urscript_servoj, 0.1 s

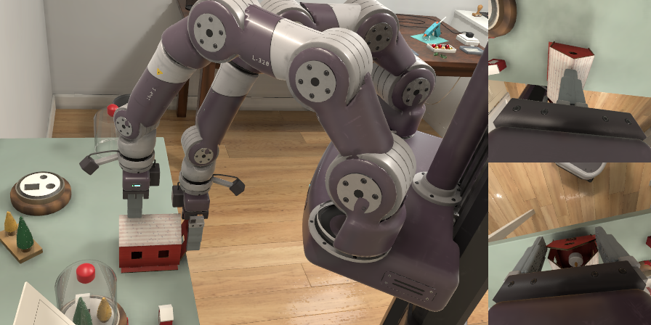R joints -39 49 31 81 0 20 5, 377 63 65, 0 0 -100, -56 83 0, 87. L joints -8 38 36 78 0 28 -139, 478 132 123, 1 0 -100, 55 -83 1, 0. Torso joints 810. Base. Camera 77 770 800, 23 -79 -57, -92 -37 15
servoj([-0.6736, 0.8489, 0.5400, 1.4117, -0.0052, 0.3424, 0.0826]) # right
rq_move(20) # right
servoj([-0.1347, 0.6604, 0.6261, 1.3607, 0.0060, 0.4860, -2.4241]) # left
rq_move(255) # left
set_torso([0.810])
set_base([0.000, 0.000, 0.0000])

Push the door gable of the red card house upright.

servoj([-0.6755, 0.8458, 0.5394, 1.4120, -0.0103, 0.3393, 0.0889]) # right
rq_move(0) # right
servoj([-0.1359, 0.6683, 0.6299, 1.3585, 0.0044, 0.4792, -2.4204]) # left
rq_move(254) # left
set_base([0.000, 0.000, -0.0001])
